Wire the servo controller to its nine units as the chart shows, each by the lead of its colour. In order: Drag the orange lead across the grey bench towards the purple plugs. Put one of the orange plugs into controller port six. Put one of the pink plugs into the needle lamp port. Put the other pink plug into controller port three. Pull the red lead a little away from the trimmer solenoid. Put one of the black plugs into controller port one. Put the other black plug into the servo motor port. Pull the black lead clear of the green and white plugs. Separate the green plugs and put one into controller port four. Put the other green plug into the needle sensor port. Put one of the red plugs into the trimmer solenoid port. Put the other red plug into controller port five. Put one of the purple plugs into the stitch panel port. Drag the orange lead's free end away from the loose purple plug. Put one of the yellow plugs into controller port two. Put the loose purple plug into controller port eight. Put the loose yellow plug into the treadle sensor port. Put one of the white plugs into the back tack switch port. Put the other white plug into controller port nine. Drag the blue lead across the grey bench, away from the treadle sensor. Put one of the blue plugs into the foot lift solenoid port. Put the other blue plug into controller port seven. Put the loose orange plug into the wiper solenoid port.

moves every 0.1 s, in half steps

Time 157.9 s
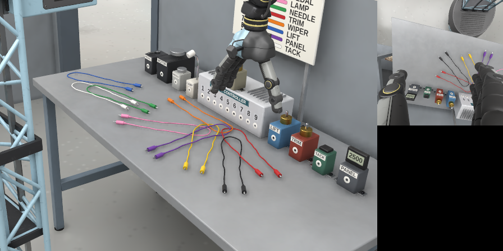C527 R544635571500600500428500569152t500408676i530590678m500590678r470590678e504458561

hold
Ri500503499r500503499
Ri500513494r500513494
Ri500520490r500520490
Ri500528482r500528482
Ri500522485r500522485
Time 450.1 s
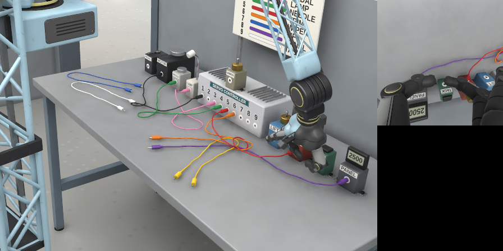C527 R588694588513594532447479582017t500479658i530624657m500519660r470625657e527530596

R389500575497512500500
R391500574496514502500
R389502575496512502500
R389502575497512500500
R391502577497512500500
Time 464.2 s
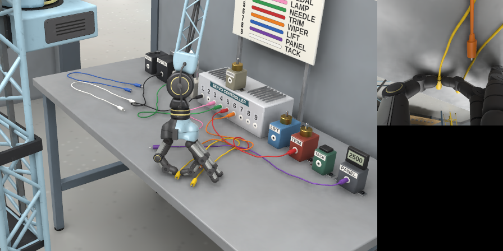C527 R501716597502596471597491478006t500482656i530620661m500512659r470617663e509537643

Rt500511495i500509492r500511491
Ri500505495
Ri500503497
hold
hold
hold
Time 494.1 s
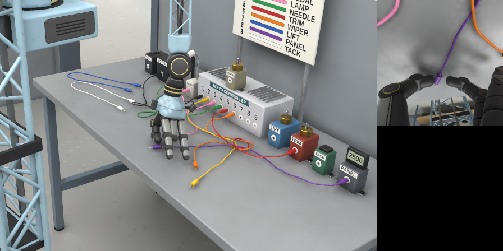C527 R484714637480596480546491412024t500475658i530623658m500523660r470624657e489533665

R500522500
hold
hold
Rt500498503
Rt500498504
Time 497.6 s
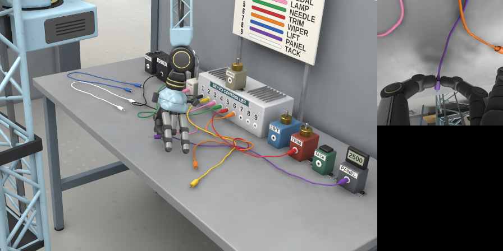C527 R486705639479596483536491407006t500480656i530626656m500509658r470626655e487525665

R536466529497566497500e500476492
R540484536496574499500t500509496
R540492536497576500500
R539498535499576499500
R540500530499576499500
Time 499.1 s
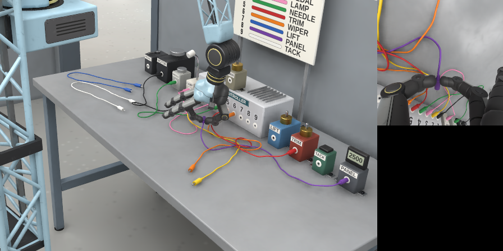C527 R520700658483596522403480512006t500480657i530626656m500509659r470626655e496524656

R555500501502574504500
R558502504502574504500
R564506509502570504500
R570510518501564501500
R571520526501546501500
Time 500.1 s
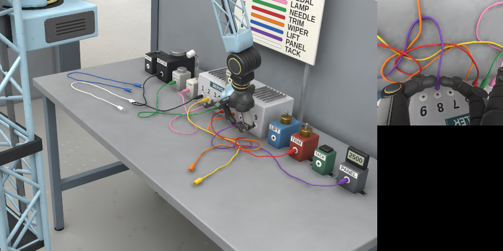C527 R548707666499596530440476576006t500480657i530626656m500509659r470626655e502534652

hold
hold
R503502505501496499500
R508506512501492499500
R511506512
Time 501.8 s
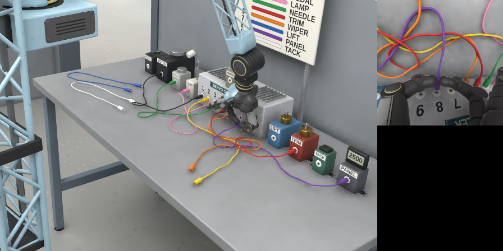C527 R552709670499595530437476574006t500480657i530626656m500509659r470626655e502538653

R507496504
R506496505
R506494505500498500500
R510494509501496499500
R513494512
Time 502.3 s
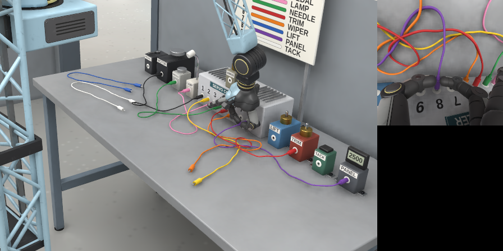C527 R553708671499595530436476573006t500480657i530626656m500509658r470626655e502538653

R515496513501496499500
R516496515
R515498513501498499500
hold
Rm500485490r500499502
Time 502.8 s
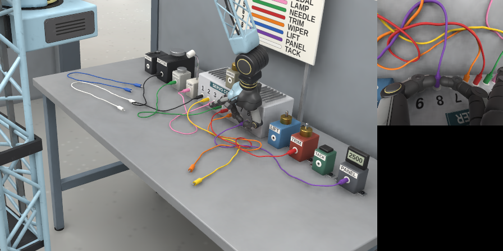C527 R555708672499595531435476572006t500479658i530626656m500509658r470626655e502539654

R506498508t500509496r500495505
hold
R503498505t500504498m500492495r500498502
R501498501t500500499m500499500r500501498
R499500499t500499500m500501500r500502498
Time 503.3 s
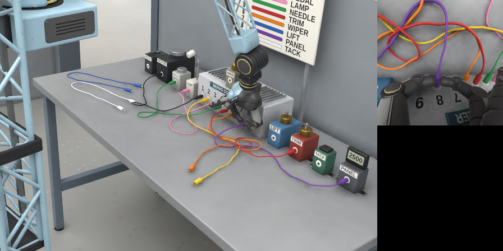C527 R555707672499595531434476572007t500479658i530626656m500509659r470625657e502539653

R497500497
R491500492504504498500t500499500m500501500
R483504482510512492500t500498500m500502500e530476455
R480504474509516490500t500497500m500502500e541470437
R485502481t500498500m500502500e527484457
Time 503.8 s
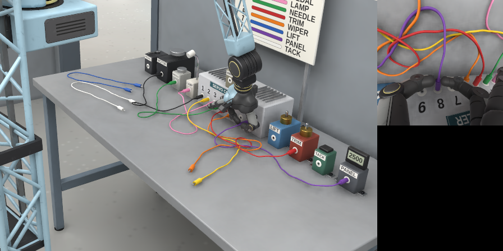C527 R552708670506593535438476575011t500477658i530626656m500511659r470627655e507535646

R494500495501504499500t500499500e510492482
Rt500502500m500501500e501500499
Rt500504500i500499501m500504500r500499501
Rt500505500m500499501r500498502
R501500501t500507500m500496501
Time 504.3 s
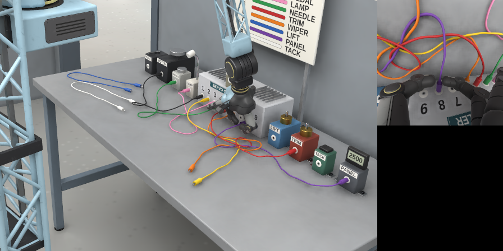C527 R552708669507593536440476576012t500479658i530626656m500514659r470626655e508534644

R502500504m500496501
R502500504t500505500m500495500
Rt500504500m500499500
R503498503t500504500m500501500
R506498503t500500499i500499501m500497499
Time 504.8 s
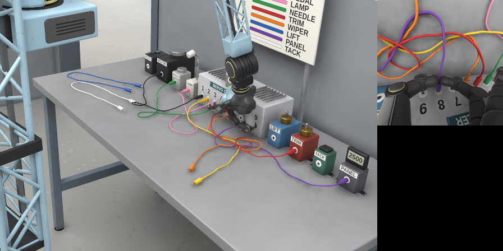C527 R552708670507593536440476576002t500485658i530625657m500510660r470625657e508535644

R509498505t500502498i500497503m500494497r500496503
R512498508i500496503m500493497r500495505
R515498511t500502499r500494505
R515498513i500498502
R515496513i500496503r500497503
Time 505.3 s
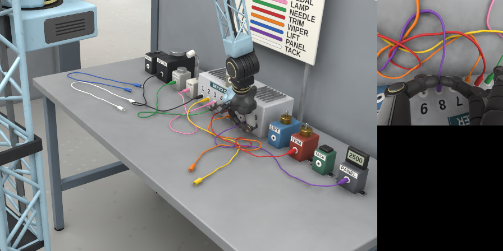C527 R552708670507593535440476576001t500485657i530621660m500509660r470619662e508535644

R515496513r500498501
Ri500498501r500498501
hold
hold
R506498505t500501500i500507494m500498499r500502499
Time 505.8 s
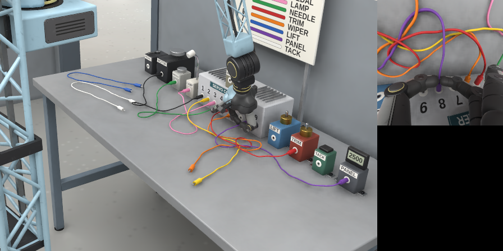C527 R553708670507593535440476576001t500485657i530614666m500509660r470616663e508535644

R501498501t500497501i500508494m500504500r500505496
R500498500t500495500i500507495m500509500r500507494
R499498499t500494501m500510500r500506495
R494484495t500494501i500505496
R485466489t500497500i500505495m500503500
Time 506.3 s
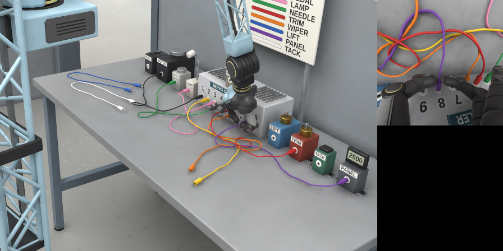C527 R552707670507593536440476576015t500480658i530620661m500518660r470624657e508534644

R469440478t500499500
R449428464500496500500i500503497
R440438471499472499500
R438462488494444497500
R445486507493428496500
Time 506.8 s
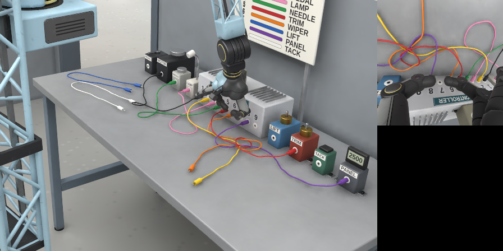C527 R540692664502593536426478563017t500479658i530625657m500519660r470625657e503518644

R453498517494422495500
R460504518494420495500
R462504522497420495500
R463508523497420495500
R466510523498422493500
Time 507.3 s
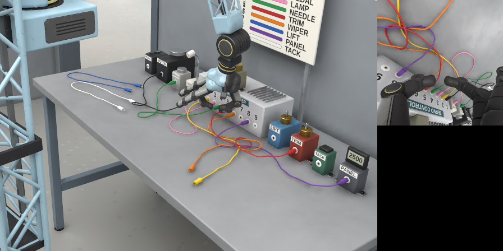C527 R529693668485595527401485498017t500479658i530625657m500519660r470625657e497519653

R466510523500422492500
R466512523501424493500e480516528
R468520520501432496500e487524523
R475530515501444496500
R485534511501466496500
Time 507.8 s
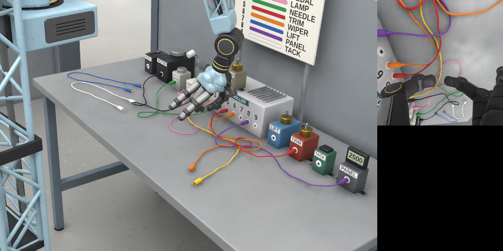C527 R521697673476596516422491439017t500479658i530625657m500519660r470625657e492525660

R493532505501486499500
R499520501
R501508499
hold
hold
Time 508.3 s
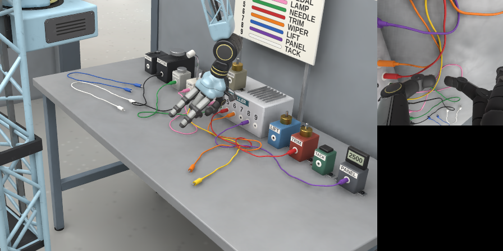C527 R520702674476596515426491434017t500479658i530625657m500519660r470625657e493529661

R500508497500486500500
R498518496499468499500
R497528495499452499500
R495534493499444499500
R497544492499450501500
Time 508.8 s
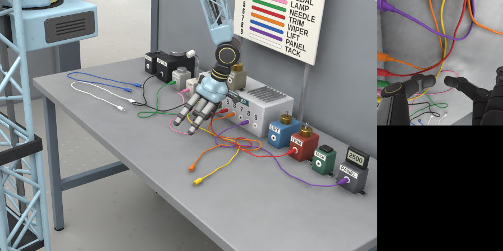C527 R519707672473596506449492414017t500479658i530625657m500519660r470625657e491535664

R498548493499464501500
R500542494499482499500
R499528499500494497500
R500514500
R500506500500500500500
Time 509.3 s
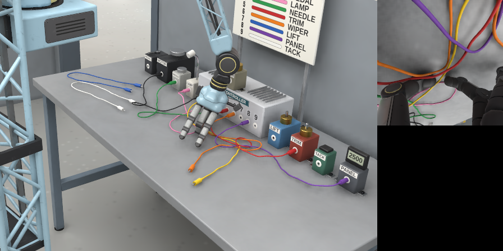C527 R519716671472596501465491407016t500480657i530625657m500519660r470625657e491544666

Rt500500501
hold
Rt500500502m500499501
Rt500503501m500495500
hold
Rt500503501m500495500
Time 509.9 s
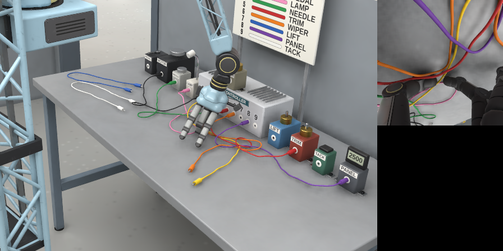C527 R519716672472596501465491407010t500482657i530625657m500515660r470625657e491544666

Rt500503501m500495500
R500502497m500495500
Rt500503501m500495500
Rt500503501m500495500
R499502499t500503501m500495500
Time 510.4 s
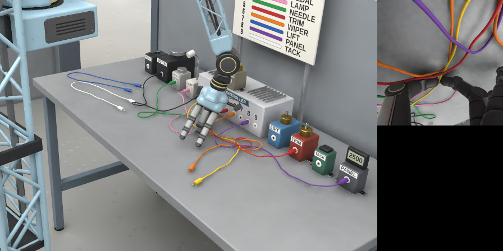C527 R519716672472596501465491407001t500485657i530625657m500510661r470625657e491544666

Rt500504501m500494500
Rt500499500m500498499
Rt500502499i500498502m500495497r500499501
Rt500504498i500494505m500492495r500493506
R499496499t500506498i500493506m500490495
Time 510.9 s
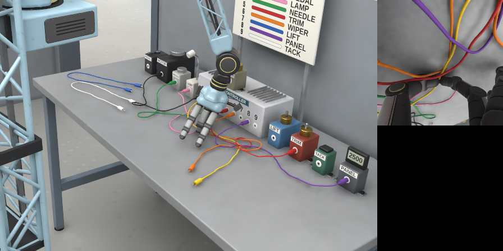C527 R519716672472596501465491407000t500486657i530623658m500508661r470623658e491544666

R499486499i500492506r500492506
R490478508500506500500t500504498i500492506m500492496r500492506
R474472523500516500500t500502499i500492506m500495497r500492506
R461474535500522500500i500492505r500492505e485466508
R454480545500526500500t500503499i500492505r500492505
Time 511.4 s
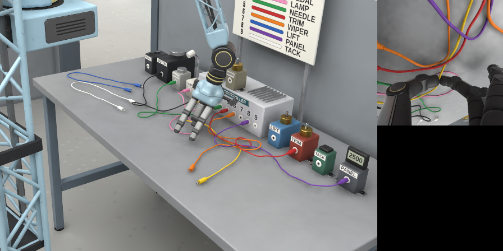C527 R515711676473596504456491410000t500487658i530611667m500507661r470611668e488538667

R453486549500528500500i500492505m500494496r500493504
R452490551501530501500t500504498i500493504m500493496r500492505
R452492554501528501500i500492504m500492496r500492505
R458494553500528500500t500505498i500492504m500491495r500493504
R455496553500528500500i500493503
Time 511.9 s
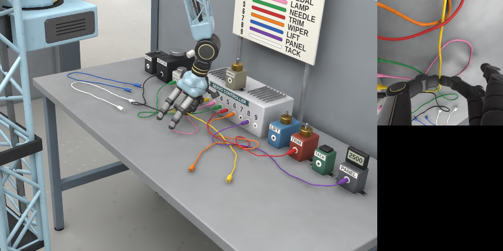C527 R503708689474596511435491425000t500487658i530600674m500507661r470600674e481533672

R456498555501530501500
R458496556501532501500i500497502r500498501
R460498556500532500500r500498501
R462498557500534500500
R462500560501534499500
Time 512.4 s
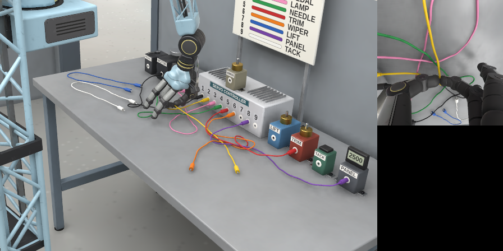C527 R492708704478596517416491447000t500487658i530595676m500507661r470597676e474531677

R469500561501538499500r500499500e482496511
R472500561500540500500r500499500e481500512
R476500562501542501500r500499500e477502514
R476502562503542500500r500499500e471504517
R479502559501540499500e475506515
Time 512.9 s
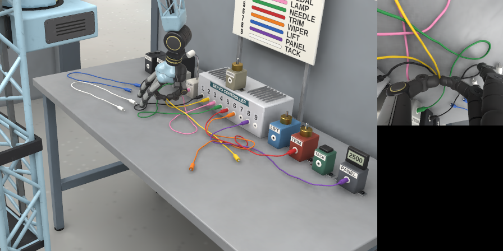C527 R485708720486596524402491481000t500487658i530595677m500507661r470595676e467531681

R483502552501534499500
R487502542501526499500
R492502527500518500500
R495500517500512500500
hold
